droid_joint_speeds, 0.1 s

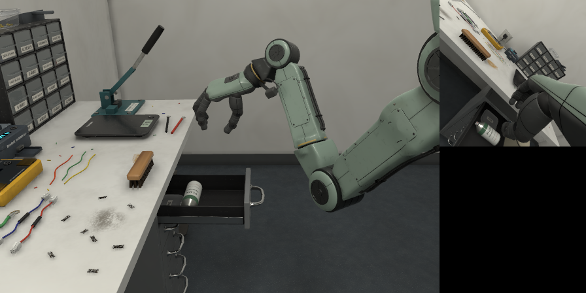R joints 57 33 115 35 -103 -38, 507 -423 320, 24 -21 -95, 97 1 24, 45, tips 20 25 148, 27 88 150, 5 91 149, -16 92 146. Torso joints 369. Camera 390 622 709, 10 -91 -40, -100 -9 -4

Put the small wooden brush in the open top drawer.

[-0.32, 0.09, 0.32, -0.02, -0.24, 0.58, 0.57, 0.000, 0.000, 0.000, 0.000, 0.000, 0.000, 0.000, 0.000, 0.000, 0.000, 0.000, 0.000, 0.000]
